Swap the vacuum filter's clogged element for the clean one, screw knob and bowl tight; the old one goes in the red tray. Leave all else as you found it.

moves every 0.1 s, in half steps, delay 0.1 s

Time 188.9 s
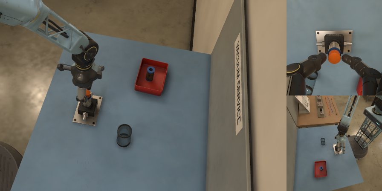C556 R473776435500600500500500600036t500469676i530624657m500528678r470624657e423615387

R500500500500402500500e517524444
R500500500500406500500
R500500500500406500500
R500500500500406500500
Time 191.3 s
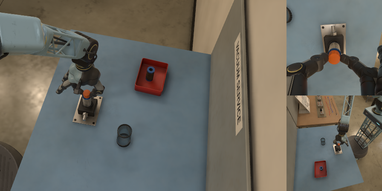C556 R473777435500600500409500542024t500475675i530605672m500522677r470602673e427622372

R500500500500592500500i500498501
R500500500500594500500i500498501
R500500500500596500500r500498501
R500500500500596500500
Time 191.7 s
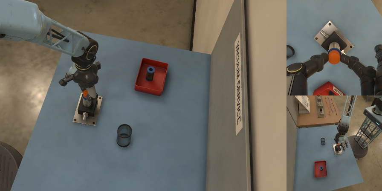C556 R473777436500600500459500591024t500475675i530600674m500522677r470596676e424617383

R500500500500598500500
R502500500500600500500
R500500498500602502500
R500500498500604502500
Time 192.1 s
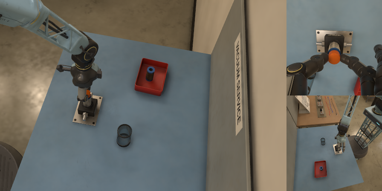C556 R473777436500600500533500594024t500475675i530600675m500522678r470595676e421613394

R500500498500606500500e487490548
R500500498500606500500
R500502498500608500500
R500502498498610500500
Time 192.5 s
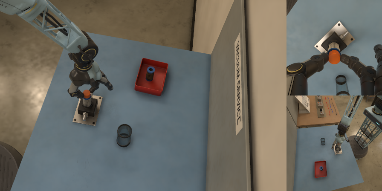C556 R473777436500600501591500540024t500475675i530600675m500522678r470595676e417611405

R500500498498610500500
R500502498500612500500
R500502498500612500500
R498502498500612502500
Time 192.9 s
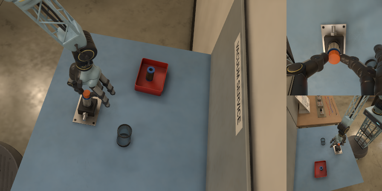C556 R473777436500600500590500457024t500475675i530600675m500522678r470595676e414610417

R498502498500612502500
R498502498500610500500
R498502498498610500500
R498502498498608500500e483508552
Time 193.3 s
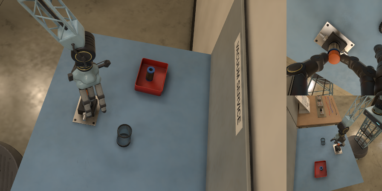C556 R474777436500600501527501404024t500475675i530600675m500522677r470595676e410611429

R498502500500606500500
R498502498500606500500
R498502500500606502500
R498502500498604502500
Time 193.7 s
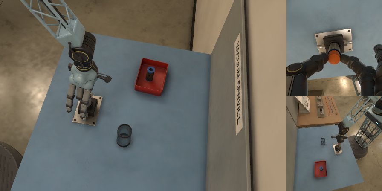C556 R474777436500600500448501415024t500475676i530600675m500522677r470595676e406613440

R498502500498598500500t500511497i500499500m500484495
R498502500500586500500t500504499m500495499
R500502500500570500500t500499500i500501500m500501500
R500502500500540500500i500501500
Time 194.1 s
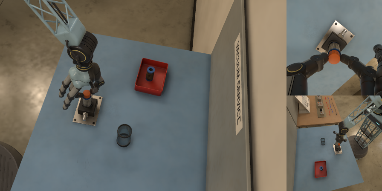C556 R473776435500600501405500469025t500475676i530598675m500523678r470595676e402617450

Rt500499500
R500502500t500499500m500500499
Rt500497500m500502500
Rt500495500m500504500
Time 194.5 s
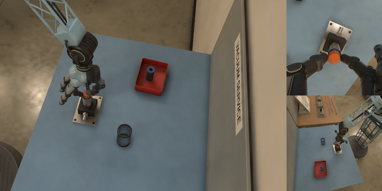C556 R473777436500600500402500480028t500473676i530600675m500525678r470595676e402617451

Rt500496500
R500500500500492500500t500498500i500508495r500510495
R500500500500464500500i500513492r500517491
R500500500500432500500i500514491m500501500r500520488
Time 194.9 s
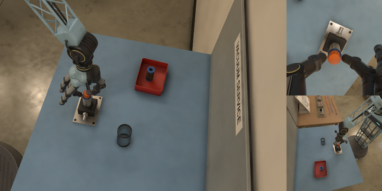C556 R473777436500600500403500477036t500469676i530601674m500528678r470597676e402617451

R500498498500412500500i500514490r500516489
R500498498500402500500i500512491r500512491
R498498500500396500500i500510492r500509493
R498500500500394500500r500506495
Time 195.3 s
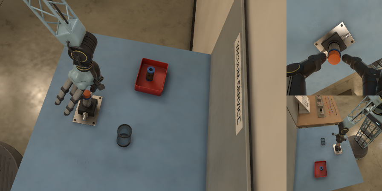C556 R473777436500600500442500419036t500469676i530620661m500529678r470620661e406613439

R500500500500394500500
R500498500500394500500
R500498500502394500500i500501499e520490438
R500500500502392500500
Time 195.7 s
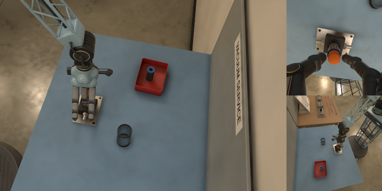C556 R473777436500600499510499400036t500469676i530624658m500529678r470624657e409611431

R500500498500390500500
R498500500500388500500
R498498500500388500500
R500498498500390500500
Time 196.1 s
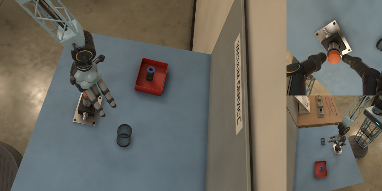C556 R473777436501600500587499451036t500469676i530623658m500529678r470624657e414610417

R500500500500390502500
R500500500500390502500e524506435
R500500498502390500500
R500500498502392500500
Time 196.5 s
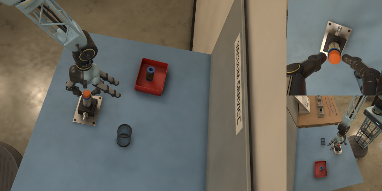C556 R473777436500600499594500533036t500469676i530623658m500529678r470624657e418611403

R500500500500394500500
R500500502500396500500
R500500498500396500500
R500500498500398500500
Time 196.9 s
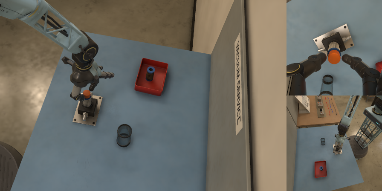C556 R473777436500600500540500592036t500469676i530623658m500529678r470624657e421613392

R500500500500400500500
R500500500500402500500
R500500498500404500500
R498500500500406500500
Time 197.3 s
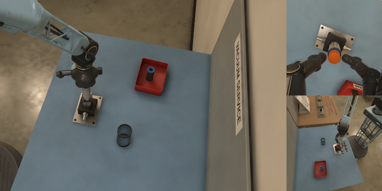C556 R473777435500600500465500594036t500469676i530623658m500529678r470624657e425617381

R500500502500406500500
R500500500500406500500e515530448
R500500498500408500500
R500500498500408500500
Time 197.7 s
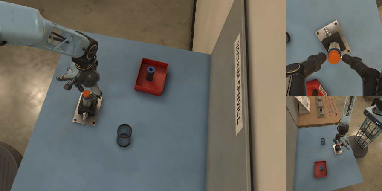C556 R473777435500600500412500547036t500469676i530623658m500529678r470624657e428623370

R500500502500410500500
R500502502500412500500t500501500
R500500500500418500500t500504500m500496500e509530460
R500500498500428500500t500505500
